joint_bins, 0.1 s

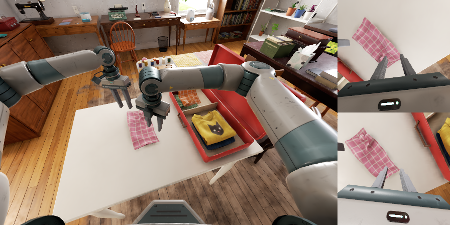R joints 85 10 -88 110 -97 91 125, 486 68 93, 5 4 -100, -42 -91 -5, 45. L joints 88 42 -89 94 97 -88 36, 619 234 96, -11 -10 -99, 26 96 -13, 46. Torso joints 640. Base. Head 0 48. Camera 135 2 583, 67 0 -75, 0 -100 0

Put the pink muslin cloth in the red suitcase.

127 128 129 124 128 127 133 89 127 131 129 134 126 130 120 92 128 128 128 128 128 128
